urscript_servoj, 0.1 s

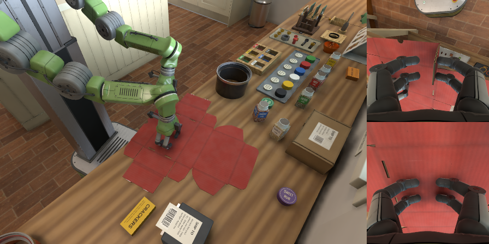R joints -20 10 34 46 35 -109 -34, 530 -39 0, 1 0 -100, 2 100 0, 29, tips 18 -23 131, 18 22 130, -18 23 130, -18 -23 131. L joints -3 -34 74 53 55 -112 -50, 426 99 47, 0 -32 -95, 2 95 -32, 30, tips 18 23 131, 18 -23 130, -18 -23 131, -18 23 130. Torso joints 734. Base. Camera 813 -456 727, -29 57 -77, 89 46 0
servoj([-0.3413, 0.1689, 0.6006, 0.7981, 0.6034, -1.8988, -0.6008]) # right
rq_move(196) # right
set_thumb([0.018, -0.023, 0.131]) # right
set_index([0.018, 0.022, 0.130]) # right
set_middle([-0.018, 0.023, 0.130]) # right
set_ring([-0.018, -0.023, 0.131]) # right
servoj([-0.0558, -0.5985, 1.2991, 0.9218, 0.9650, -1.9615, -0.8783]) # left
rq_move(194) # left
set_thumb([0.018, 0.023, 0.131]) # left
set_index([0.018, -0.023, 0.130]) # left
set_middle([-0.018, -0.023, 0.131]) # left
set_ring([-0.018, 0.023, 0.130]) # left
set_torso([0.734])
set_base([0.000, 0.000, 0.0000])

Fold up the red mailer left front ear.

servoj([-0.3419, 0.1771, 0.5801, 0.7873, 0.5922, -1.8764, -0.6108]) # right
rq_move(176) # right
set_thumb([0.018, -0.026, 0.133]) # right
set_index([0.018, 0.028, 0.134]) # right
set_middle([-0.018, 0.028, 0.133]) # right
set_ring([-0.018, -0.025, 0.132]) # right
servoj([-0.1286, -0.5652, 1.2626, 0.8982, 0.9687, -1.8907, -0.8526]) # left
set_thumb([0.018, 0.023, 0.130]) # left
set_middle([-0.018, -0.023, 0.130]) # left
set_ring([-0.018, 0.022, 0.130]) # left
set_base([0.000, 0.000, -0.0002])
